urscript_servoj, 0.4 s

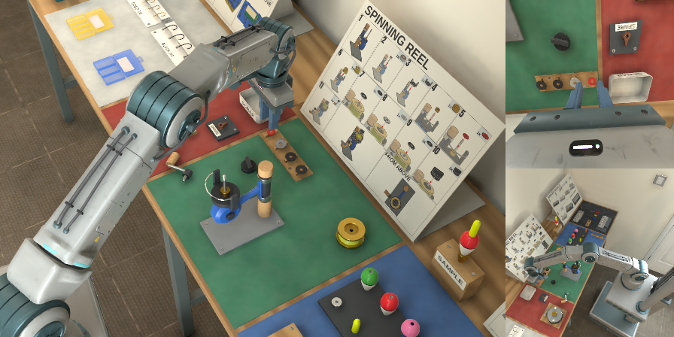R joints -27 57 11 57 -9 68 29, 630 356 65, -1 0 -100, -12 99 0, 26. Torso joints 487. Base. Camera 192 -583 1168, 25 58 -78, 92 -39 0
servoj([-0.4723, 0.9960, 0.1835, 0.9876, -0.1608, 1.1841, 0.5135])
rq_move(194)
set_torso([0.487])
set_base([0.000, 0.000, 0.0000])

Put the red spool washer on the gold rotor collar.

servoj([-0.4814, 1.0517, 0.1778, 0.9479, -0.1634, 1.1600, 0.5141])
set_base([0.000, 0.000, -0.0004])
